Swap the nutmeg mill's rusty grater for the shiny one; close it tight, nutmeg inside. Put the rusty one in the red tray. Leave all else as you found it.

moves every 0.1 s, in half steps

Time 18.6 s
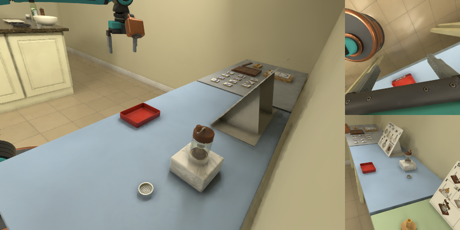C530 R447553478500600500580500560110

R497498500500500500474
R504498488500504500500
R517496468500512500500
R538494436500526500500
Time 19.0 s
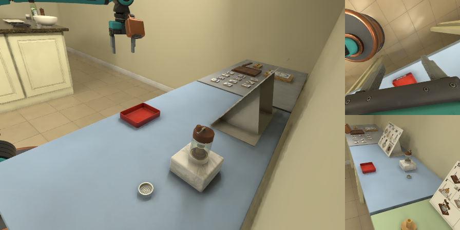C530 R449552475500600500582500557084

R560492403500544500500
R578492376500556500500
R587492359498560499500
R592490349498558499500
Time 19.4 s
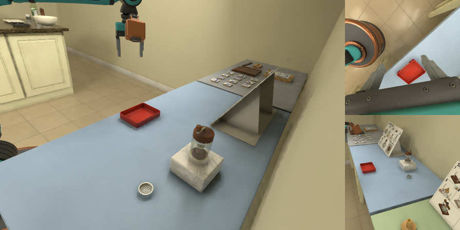C530 R461552456500600501595500531084

R593490345498554499500
R595490344498552499500
R596490344498550500500
R596490345498548500500
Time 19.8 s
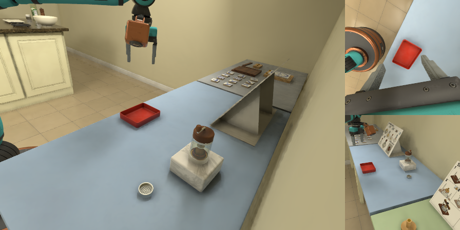C530 R477550432500600501600500503084

R594488344498546498500
R594490344498544498500
R594490344498544498500
R595492345498544500500
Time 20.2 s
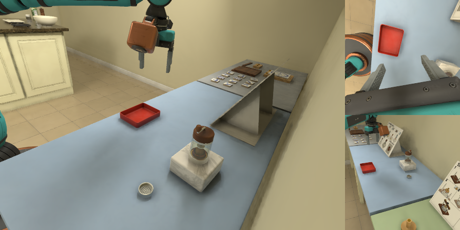C530 R492549407500600501598500478084

R595494344498546500500
R597494344498546500500
R595496344497548499500
R595498344497550499500
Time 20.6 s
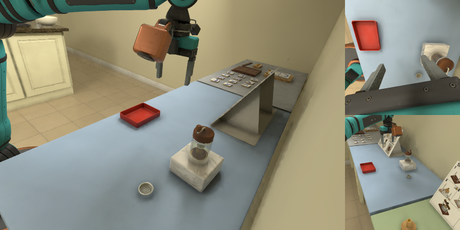C530 R508548382500600501589500454084

R595502345497554499500
R594508349499558498500
R590516354500564500500
R576524377500562500500
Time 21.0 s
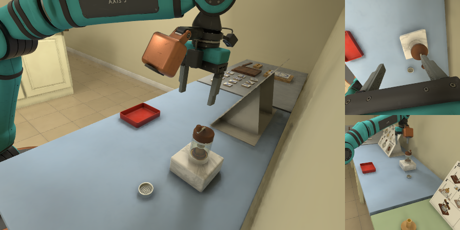C530 R523550358500600501569500428084

R555532407500554500500
R532528443499538499500
R513516472498522499500
hold
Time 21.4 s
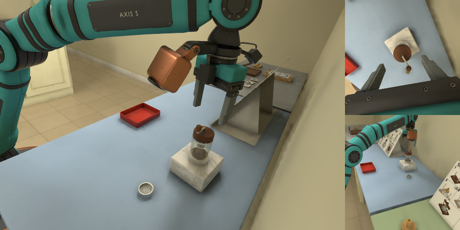C530 R529554349500600500553500415084

R499500497
hold
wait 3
R496494500
R494494501
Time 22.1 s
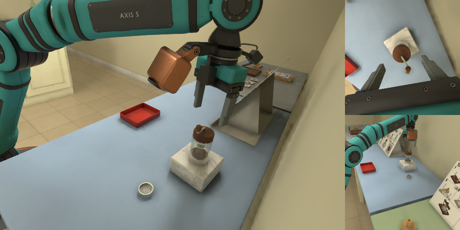C530 R529555349500600500552500415084

hold
hold
hold
hold
R496512502
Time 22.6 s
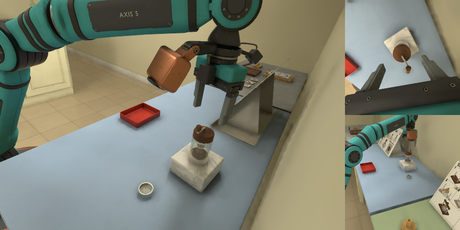C530 R529554349500600500552500415084

R495532504500498500500
R495562504
R495586504
R496598502
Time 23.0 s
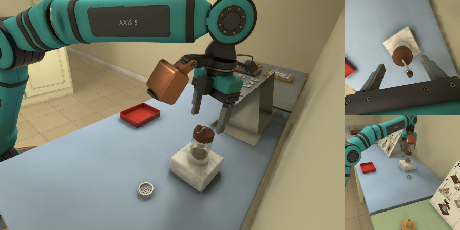C530 R528563349500600500553500415084

R497596501
R497576501
R496554500500500500488
hold
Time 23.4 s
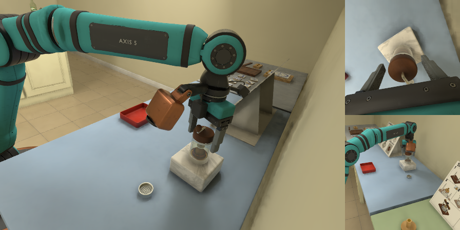C530 R528577349500600500553500415080

R497510501
hold
R497498501498500499460
R497496501498500499460
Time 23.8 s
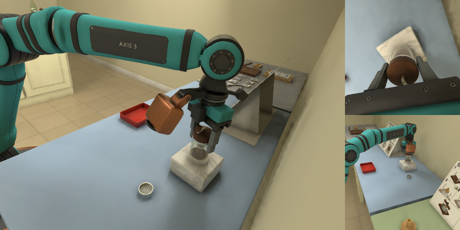C530 R528578349500600500553500415055

R496496502500500500460
R496496502500500500490
R496496502500500500490
R496496502500500500490
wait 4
R496496502500456500500
R496496502500410500500
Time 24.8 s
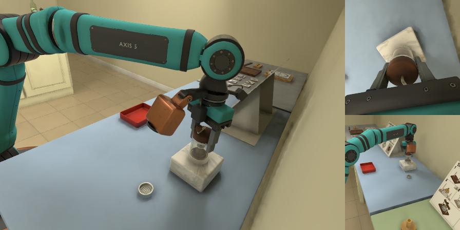C530 R528578349500600500561500421055

R496496502500372500500
R496496502500358500500
R496496501500356500500
R496496502500354500500
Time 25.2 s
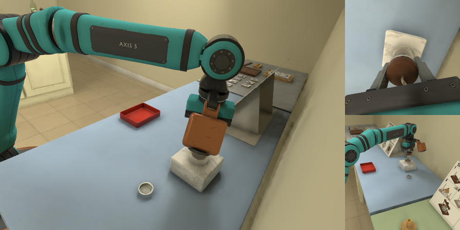C530 R528578349500600500597500475055

R496496501500354500500
R496496502500354500500
R496496501500356500500
R495494502500356500500
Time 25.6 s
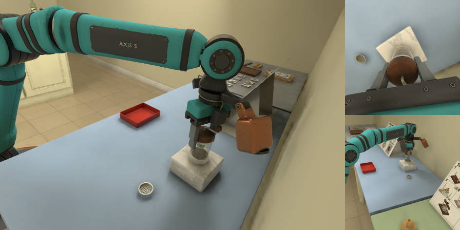C530 R528578349500600500580500561055

R496494502500354500500
R496494502500354500500
R497494502500354500500
R496494502500354500500
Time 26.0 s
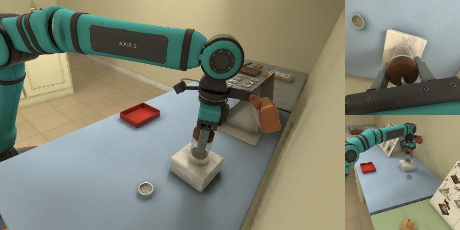C530 R528578349500600500512500599055

R496494501500354500500
R496494502502356500500
R496494501502356500500
R495494502502356501500
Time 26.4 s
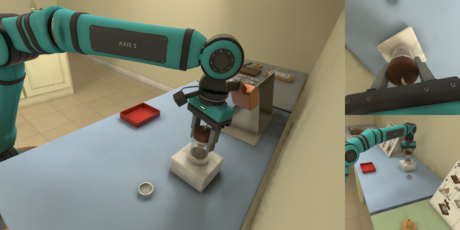C530 R528578349500600500436500577055

R496494502502356501500
R496494501501356501500
R497494502501356502500
R496494501501356502500
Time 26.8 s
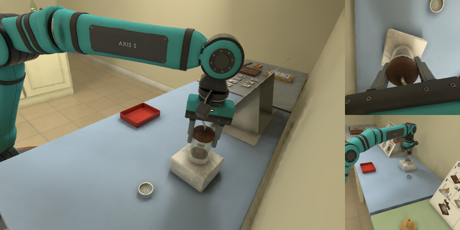C530 R528578349500600500400500508055

R496494501500356500500
R496494502500354500500
R496494501500354502500
R495494502499356502500
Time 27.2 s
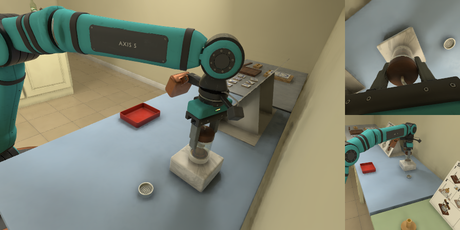C530 R528578349500600500419500441055

R496494502500388500500
R496494501500428500540
R496494500498466501540
R496496502498488501529
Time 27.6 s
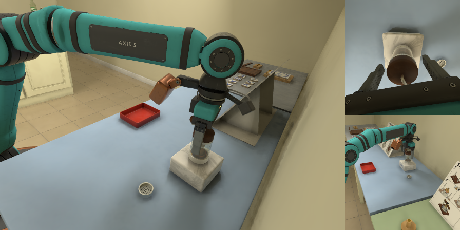C530 R528577349500600500458500409096

R498498501
R498498501500500500500
hold
hold
R497496499500544500500
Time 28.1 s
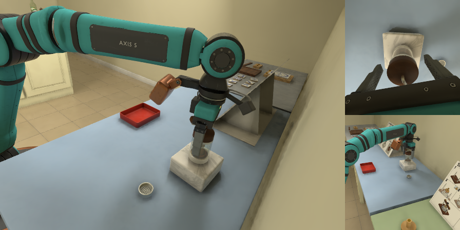C530 R528577349500600500458500409097

R496496500500590500500
R496496500500628500500
R496496501500642500500
R497496500500646500500
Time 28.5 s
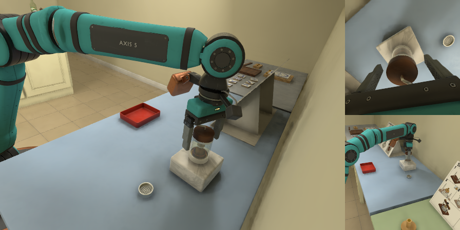C530 R528577349499600500411499454097

R497498501500646500500
R498498499499646497500
R498498500498648498500
R498496500500650498500
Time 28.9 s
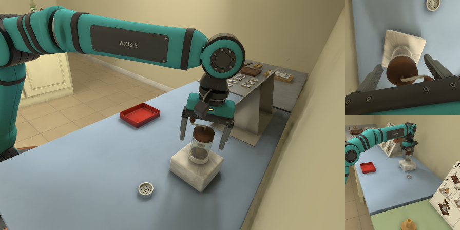C530 R528578349499600500406499534097

R496496501500650498500
R496496502499648498500
R497496502499646498500
R497496500500644500500
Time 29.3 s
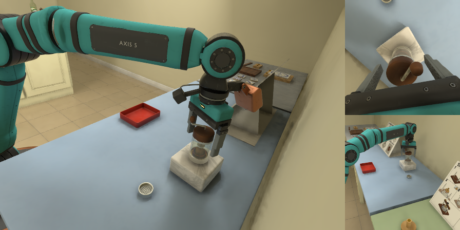C530 R528577349499600500461500592097

R497498501500644500500
R498498499500644500500
R498496500498644498500
R498496500498644498500
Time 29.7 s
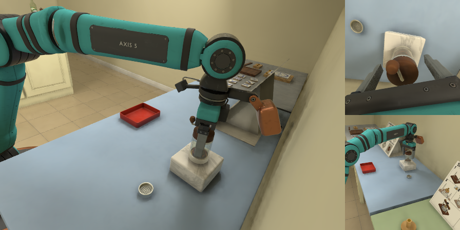C530 R528578349500600501530499595097

R496496501497644499500
R496496502500644500500
R497496500500642500500
R497496500500642500500
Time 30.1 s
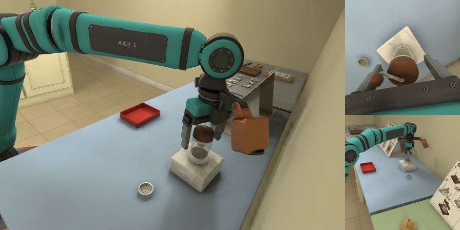C530 R528577349500600500593499536097

R498498499500642500500
R498498501499644502500
R498498500500644502500
R498496500500644502500
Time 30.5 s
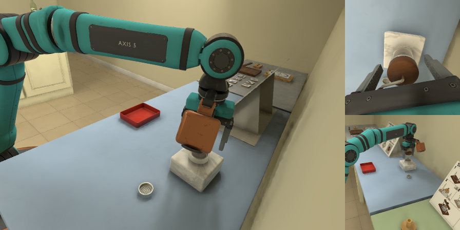C530 R528578349500600500591500458097

R497496499500644500500
R497496499500644500500
R497496500500642500500
R497498500500634500500
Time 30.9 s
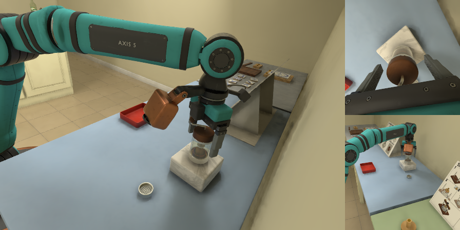C530 R528578349500600500533500406097

R497498501500600500500
R498498501500560500460
R496496500500526500460
R496496500502508500460
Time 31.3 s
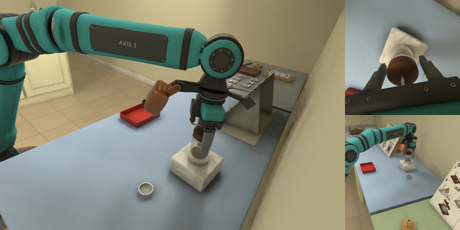C530 R528578349500600499498499400065

R496496500502502500460
R498496500500500500460
R498496500500500500490
R498496500500492500490
R498496500500456500490
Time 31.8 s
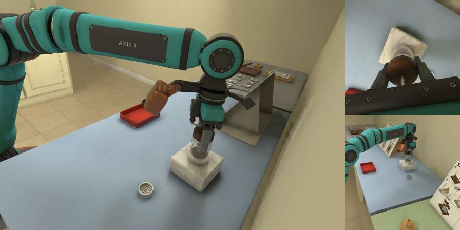C530 R528578349500600500498500400055

R498494500500412500500
R498494500500378500500
R498494502500364500500
R497494501500358500500
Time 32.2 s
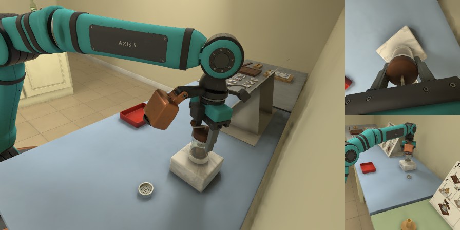C530 R528578349500600500552500414055

R497494501500358500500
R497494500500356500500
R497494502500356500500
R496494502500356500500
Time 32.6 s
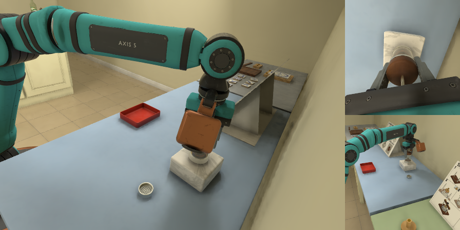C530 R528577349500600500597500477055

R496494501500356500500
R496494502500356500500
R496494501500356500500
R495494502500358500500
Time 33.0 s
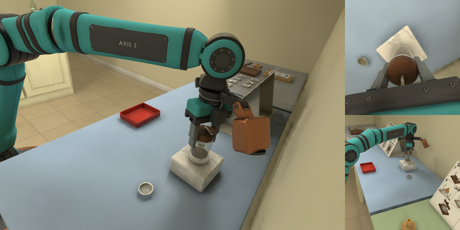C530 R529577349500600500584500554055

R494494501500358500500
R496494501500356500500
R496494501500356500500
R494494501500356500500
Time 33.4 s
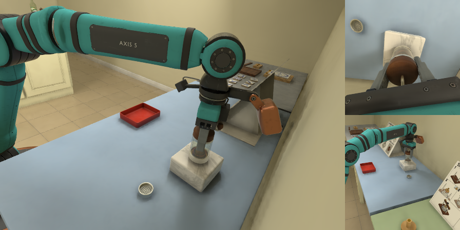C530 R529577349500600500520500598055

R494494501500356500500
R494494500500356500500
R494494501500354500500
R496494500500352500500
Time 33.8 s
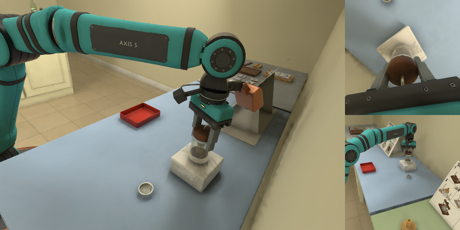C530 R529577349500600500443500582055

R496494499500354500500
R494494500500354500500
R496494500500356500500
R496494500500356500500
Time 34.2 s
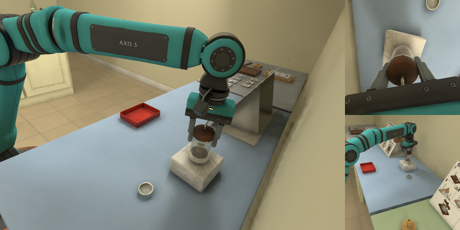C530 R528577349500600500401500515055

R496494499500354500500
R496494500500352500500
R496494499500354500500
R496494498500360500500
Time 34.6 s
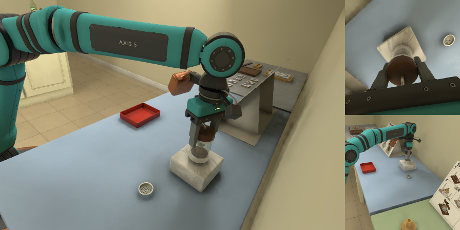C530 R528577349500600500415500447055

R497494500500394500500
R497496500500436500517
R497496499500470500500
hold
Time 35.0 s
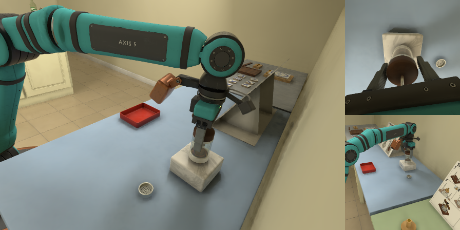C530 R528577349500600500458500409072

hold
hold
hold
R496496502500546500525
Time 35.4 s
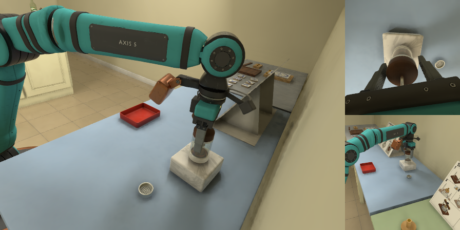C530 R528577349500600500459500409082

R498496501500592500500
R498496501500628500500
R498496501500642500500
R497496500500646500500
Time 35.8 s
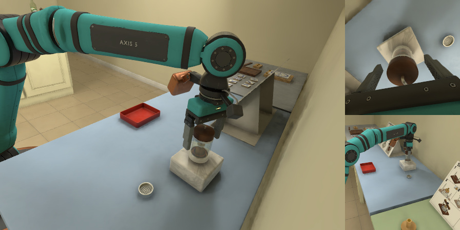C530 R528577349499600500416499445097

R497496501501646498500
R497498501501646498500
R496498499500646498500
R496496500500646500500
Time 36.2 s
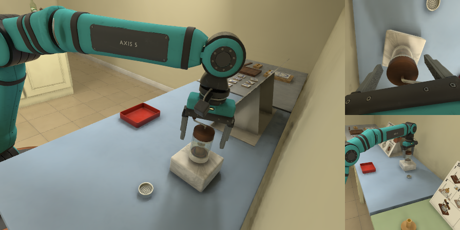C530 R528577349499600500406499533097

R496496501500646500500
R498496501499646498500
R498498501499646498500
R497496500498646499500
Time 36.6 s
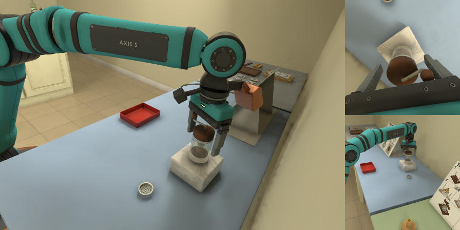C530 R528577349500600500460499592097

R497496501498646499500
R497496501498646499500
R498496502500644500500
R498498500500628500500
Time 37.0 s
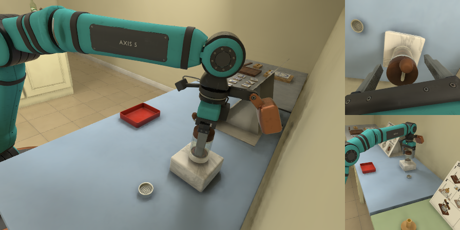C530 R528577349500600501538500592097

R498498501500590500500
R497498499500550500460
R497496502499520498460
R496496501499506498460
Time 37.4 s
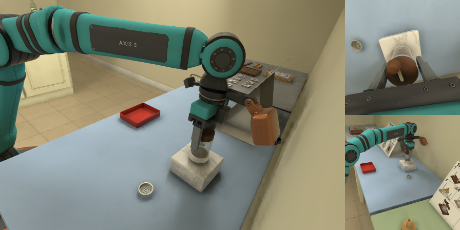C530 R529577349500600501564499577063

R496496501500500500460
R496496501500500500490
R496496501500500500490
R496496501500482500490
R496496501500440500500
